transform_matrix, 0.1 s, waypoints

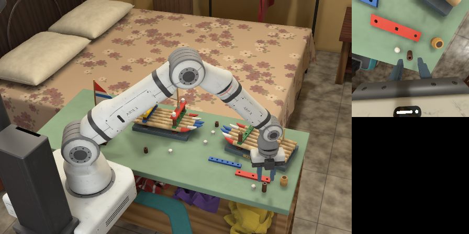R 422 -484 72, 1 -1 -100, 50 -87 1, 34. Camera -648 -779 1154, 69 42 -59, 48 -87 -6
matrix: 0.865 0.501 0.009 0.422 0.501 -0.865 -0.006 -0.484 0.005 0.010 -1.000 0.072; gripper: 0.034

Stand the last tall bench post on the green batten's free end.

matrix: 0.866 0.500 0.009 0.422 0.501 -0.866 -0.008 -0.484 0.004 0.011 -1.000 0.070
